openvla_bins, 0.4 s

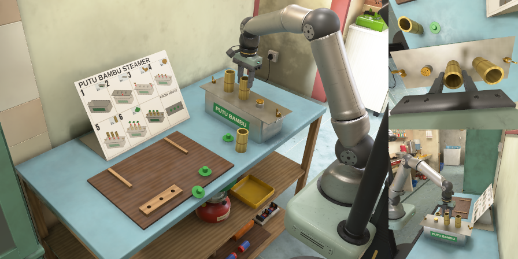R 201 -186 1533, -2 82 57, -63 -45 63, 42. Camera 896, 2 -82 -57

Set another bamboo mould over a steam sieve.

128 129 129 128 128 128 74
